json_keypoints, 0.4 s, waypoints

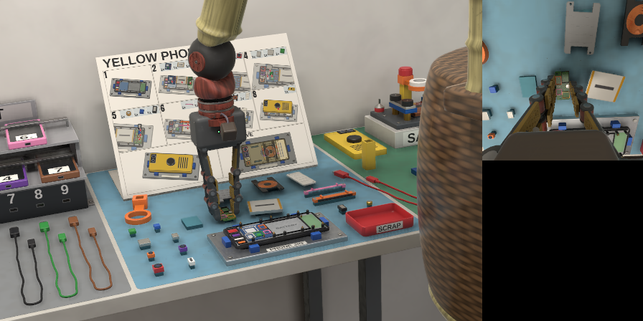R 589 210 827, 0 -1 -100, -20 -98 0, 25. Base. Camera -623 825 1386, 83 -45 -33, -50 -87 -7
{"arm": {"points": [588.9, 210.5, 946.9, 594.0, 231.8, 826.8, 585.0, 187.7, 827.0]}, "base": [0.0, 0.0, 0.000]}

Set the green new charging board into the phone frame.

{"arm": {"points": [586.9, 208.3, 979.9, 591.7, 228.8, 859.9, 583.2, 187.1, 860.0]}, "base": [0.1, 0.1, 0.000]}
